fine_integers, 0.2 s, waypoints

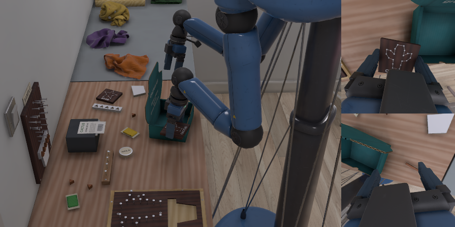R 522 -115 158, 3 29 -96, 82 -55 -14, 94. L 334 147 104, 14 3 -99, 22 -98 0, 86. Base. Camera -461 1323 1173, 46 -67 -58, -83 -56 -1
52174,-11510,15800,-25613,-13371,-2423,9400,33371,14655,10355,-31037,-3417,-2163,8562,0,0,0

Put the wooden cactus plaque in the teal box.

52171,-11526,15798,-25607,-13368,-2426,9400,35951,10358,11429,-31044,-4117,-2105,8200,3,8,3
